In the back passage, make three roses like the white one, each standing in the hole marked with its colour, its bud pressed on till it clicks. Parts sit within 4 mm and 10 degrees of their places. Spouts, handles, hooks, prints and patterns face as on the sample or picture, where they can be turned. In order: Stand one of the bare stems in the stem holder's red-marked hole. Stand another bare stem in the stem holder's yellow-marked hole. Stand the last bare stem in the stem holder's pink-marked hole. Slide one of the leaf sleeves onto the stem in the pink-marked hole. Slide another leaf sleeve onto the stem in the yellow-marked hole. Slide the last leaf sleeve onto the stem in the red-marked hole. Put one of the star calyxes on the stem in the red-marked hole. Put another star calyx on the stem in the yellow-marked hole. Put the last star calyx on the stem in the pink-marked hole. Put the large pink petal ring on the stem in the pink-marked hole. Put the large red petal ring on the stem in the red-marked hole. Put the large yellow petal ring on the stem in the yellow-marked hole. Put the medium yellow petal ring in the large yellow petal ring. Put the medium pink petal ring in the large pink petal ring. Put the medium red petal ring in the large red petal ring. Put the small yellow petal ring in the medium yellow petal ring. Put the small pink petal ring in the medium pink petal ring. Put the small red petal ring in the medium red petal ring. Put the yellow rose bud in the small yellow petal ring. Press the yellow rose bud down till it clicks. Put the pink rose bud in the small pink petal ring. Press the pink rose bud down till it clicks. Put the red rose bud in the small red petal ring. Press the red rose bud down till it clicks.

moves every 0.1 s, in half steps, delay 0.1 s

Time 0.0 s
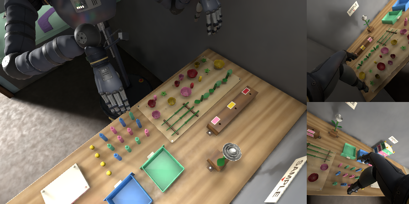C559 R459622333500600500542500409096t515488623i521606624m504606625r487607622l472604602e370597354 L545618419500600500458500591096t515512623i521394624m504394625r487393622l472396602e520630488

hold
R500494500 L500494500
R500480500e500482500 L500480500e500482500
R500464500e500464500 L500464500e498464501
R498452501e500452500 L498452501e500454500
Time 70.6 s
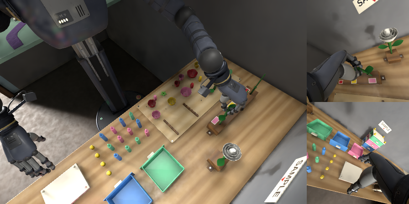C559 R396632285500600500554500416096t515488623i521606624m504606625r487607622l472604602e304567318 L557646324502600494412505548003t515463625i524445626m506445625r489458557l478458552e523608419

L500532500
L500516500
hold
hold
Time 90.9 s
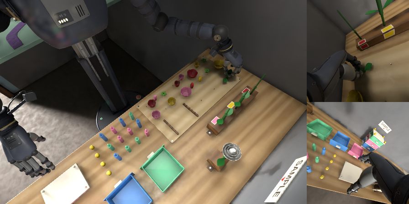C559 R396632285500600500554500416096t515488623i521606624m504606625r487607622l472604602e304567318 L583674395500600500418500557006t515464625i524443626m506443625r490459566l479461559e496629451

L500498500t500493498m500503499
L500486500t499496499m500503499r500500497
L500468500i499503499r500500497l501499498
L500444500500502500500
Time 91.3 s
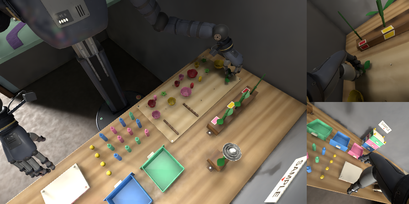C559 R396632285500600500554500416096t515488623i521606624m504606625r487607622l472604602e304567318 L583671395500600500418500557004t515462624i524443625m506443625r491459562l479461556e497629451

L503424497500504500500t499495499r499499498l500499498
L504410489500508500500r499499498
L507402481500510500500
L509402476500514500500l500500499e545472488
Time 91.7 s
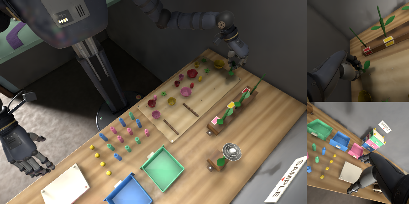C559 R396632285500600500554500416096t515488623i521606624m504606625r487607622l472604602e304567318 L584652392500600500421500561004t515462625i524443625m506443625r490459560l478460554e503625453

L511402471500518500500t500494498e551468481
L513402470500520500500r500499499
L513406470500520500500m500504499
L514422463500516500500t499494498i499503499l501499499
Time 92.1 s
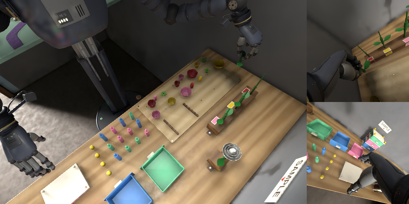C559 R396632285500600500554500416096t515488623i521606624m504606625r487607622l472604602e304567318 L586631386500600500430500572004t515462624i524443625m506443626r490458559l478460554e514617449

L516440458501512502500
L516464458m500504498r500500499
L514486458
L511498466497500499500
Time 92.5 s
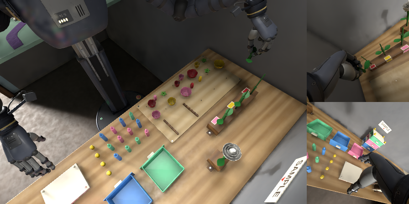C559 R396632285500600500554500416096t515488623i521606624m504606625r487607622l472604602e304567318 L590623377499600501434499575004t515462624i523443625m506444626r490458558l479459553e522611441

L509500476
L506500484
L505500487
hold
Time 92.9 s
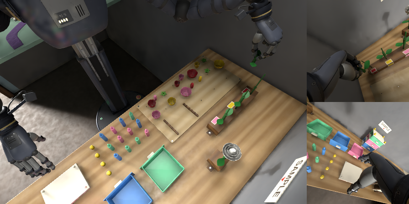C559 R396631285500600500554500416096t515488623i521606624m504606625r487607622l472604602e304567318 L591623373500600500434500575004t515462624i523443625m506444626r490458558l479459553e523610439

hold
hold
hold
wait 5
L502498499500502500500
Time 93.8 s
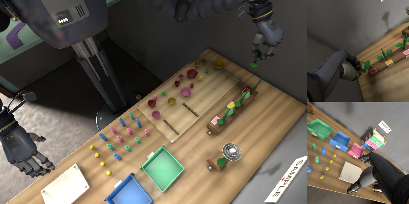C559 R396632285500600500554500416096t515488623i521606624m504606625r487607622l472604602e304567318 L591623373500600500434500575004t515462624i523443625m506444626r490458558l479459553e523610438

L506500495500506500500
L513500485500512500500
L521500477499518498500
L528500470499524498500
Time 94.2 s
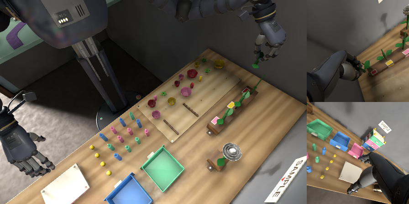C559 R396631285500600500554500416096t515488623i521606624m504606625r487607622l472604602e304567318 L594623370500600499441501581004t515462624i523443625m506444626r490458558l479459553e525608435

L532502468501528497500
L530504469499528498500
L524506476499524498500
L515508484499516498500t498494498
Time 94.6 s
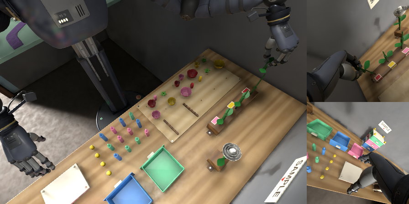C559 R396632285500600500554500416096t515488623i521606624m504606625r487607622l472604602e304567318 L600624363501600499458501591004t515462624i523443625m506444626r490458558l479459553e530601428

L507508492499508498500
L503508497
L500506500
L500504500
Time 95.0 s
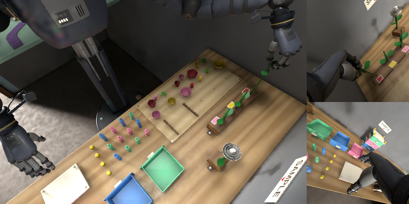C559 R396632285500600500554500416096t515488623i521606624m504606625r487607622l472604602e304567318 L601626362502600499461501592004t514462624i523444625m506444626r490458558l479459553e530600426

hold
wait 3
L500502500
L499502498
L499504498
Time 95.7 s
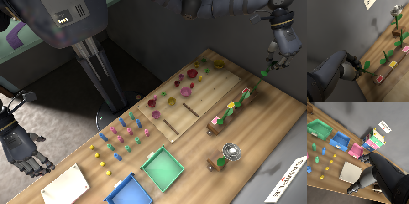C559 R396632285500600500554500416096t515488623i521606624m504606625r487607622l472604602e304567318 L601626362502600499461502592004t514462624i523444625m506444626r490458558l479459553e530600426

L500506500
L498510501
L498512501
L500522500
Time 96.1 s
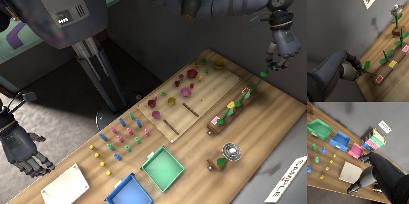C559 R396632285500600500554500416096t515488623i521606624m504606625r487607622l472604602e304567318 L601628362502600499461502592004t514462624i523444625m506444626r490458558l479459553e530601427

L500536500
L497554499
L497566499
L500570500
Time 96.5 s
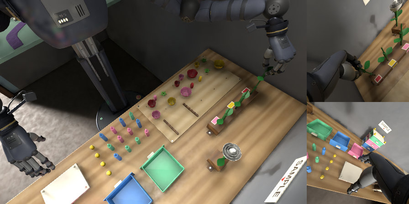C559 R396632285500600500554500416096t515488623i521606624m504606625r487607622l472604602e304567318 L601637362502600499461502592004t514462624i523444625m506444626r490458558l479459553e527604426

L500566500
L500552500
L500532500
L500514500
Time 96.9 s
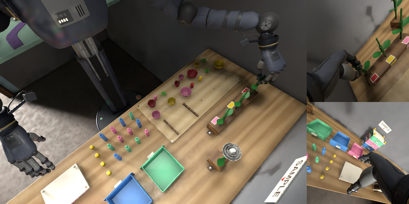C559 R396632285500600500554500416096t515488623i521606624m504606625r487607622l472604602e304567318 L601650362502600499461501592004t514462624i523444625m506444626r490458558l479459553e526607425

hold
hold
hold
hold
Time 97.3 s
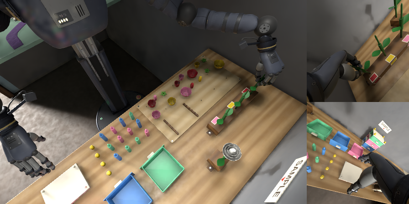C559 R396632285500600500554500416096t515488623i521606624m504606625r487607622l472604602e304567318 L601651362502600499461502592004t514462624i523444625m506444626r490458558l479459553e526607425

Lt500497499i500502499m500502499
Lt500501500i500501500m500501500
Lt500501500i500498500m500498500
Lt500502500i500496500m500497500
Lt500503500i500495500m500495500
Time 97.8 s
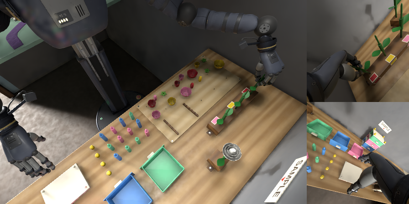C559 R396632285500600500554500416096t515488623i521606624m504606625r487607622l472604602e304567318 L601651362502600499461502592006t515464625i523443625m506443626r490458558l479459553e526607425

Lt500508500i500492500m500491500r500500502l500501502
Lt500511500i500490500m500489500
Lr500503504l501503503
Li500495500r500502504l501502503
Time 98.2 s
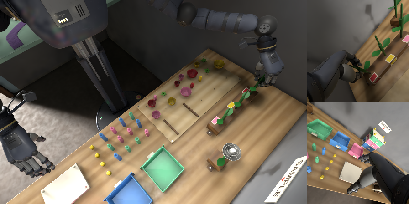C559 R396632285500600500554500416096t515488623i521606624m504606625r487607622l472604602e304567318 L601651362502600499461502592025t514473625i523433625m506432626r490458560l478460554e526607425

hold
Lr500500502l500500502
Lr500500502
L500492500r500500502l500500501
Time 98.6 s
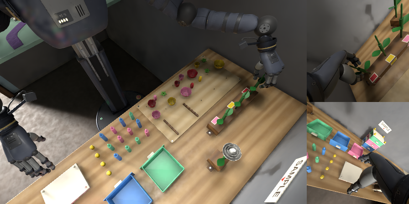C559 R396632285500600500554500416096t515488623i521606624m504606625r487607622l472604602e304567318 L601651362502600499461502592031t514476624i523430625m506430626r490460564l479462557e526607425

L500478500r500500502l500500501
L500454500
L498430501l500499501
L493418510
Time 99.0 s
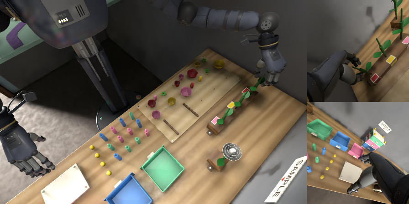C559 R396632285500600500554500416096t515488623i521606624m504606625r487607622l472604602e304567318 L601646362502600499461502592031t514476624i523430625m506430626r490460566l478462558e526606426

L482420523
L467448544500498500500
L452488564500494500500e472538570
L445524578499490503500e455550580
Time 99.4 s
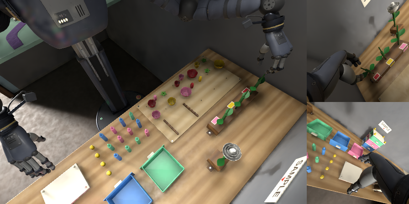C559 R396632285500600500554500416096t515488623i521606624m504606625r487607622l472604602e304567318 L596630368503600499460502592031t514476624i523430625m506430626r490460566l478461559e525608437

L449542580499486503500e446550579
L452550579501484502500e441546573
L454554578501482502500
L454554578501482502500
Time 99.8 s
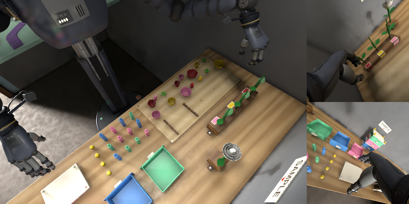C559 R396632285500600500554500416096t515488623i521606624m504606625r487607622l472604602e304567318 L585639385502600499450502587031t514476624i523430625m506430626r490460566l478461559e512618453

L454552578501482502500
L454552578501482502500
L453552576501482502500
L453552576501484502500
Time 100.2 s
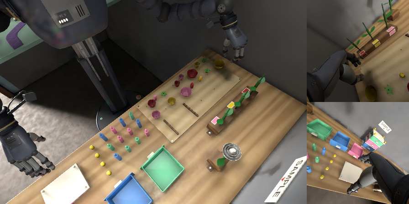C559 R396631285500600500554500416096t515488623i521606624m504606625r487607622l472604602e304567318 L574650402501600499439502579031t514476624i523430625m506430626r490460566l478461559e495625465

L455552575501484502500
L455552575501482502500e418514528
L457552574501484502500e419512524
L462548566501488502500
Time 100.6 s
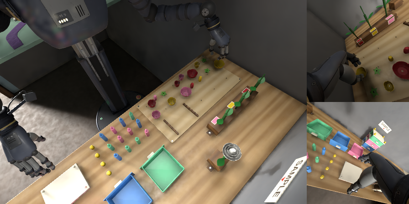C559 R396631285500600500554500416096t515488623i521606624m504606625r487607622l472604602e304567318 L564661418500600499429501571031t514476624i523430625m506430626r490460566l478461559e477628472

L469542552
L479532536502498499500
L488522521
L495512509
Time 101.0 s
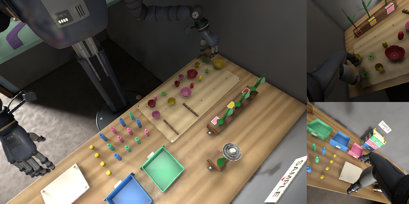C559 R396632285500600500554500416096t515488623i521606624m504606625r487607622l472604602e304567318 L558669428500600500426501568031t514476624i523430625m506430626r490460566l478461559e468628475

hold
hold
L498500501
hold
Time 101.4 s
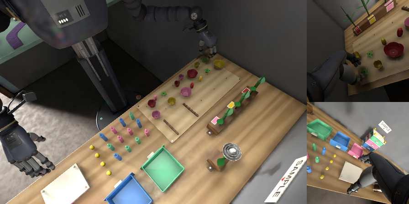C559 R396632285500600500554500416096t515488623i521606624m504606625r487607622l472604602e304567318 L558670429500600500426500568031t514476624i523430625m506430626r490460566l478461559e468628475

L500500500
hold
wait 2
L500512500
L501524497
